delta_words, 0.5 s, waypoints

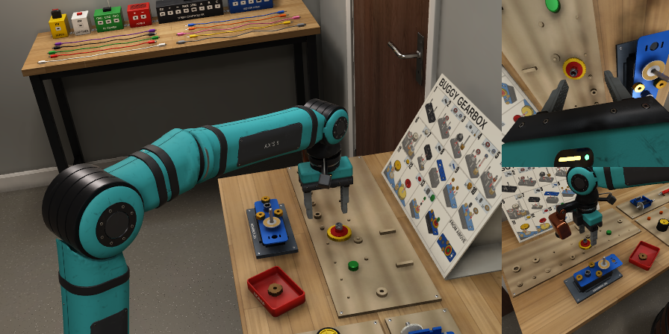R 85 847 1156, 0 100 0, -99 0 -13, 68. Camera 928, -5 53 85, 99 10 0

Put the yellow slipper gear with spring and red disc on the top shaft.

R right 26 down 17 near 1 tipaway 0
